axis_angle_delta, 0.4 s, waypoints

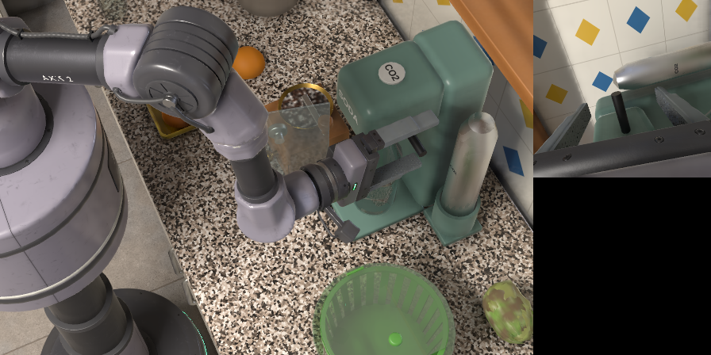R 592 -247 341, 99 8 -13, -13 0 -99, 101. Camera 145 -816 1479, 17 47 -87, 91 -41 -5

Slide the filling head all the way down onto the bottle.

position: 0.1 0.0 0.0; rotation: -0.58 -0.34 -0.74 0.1; gripper: 6.1
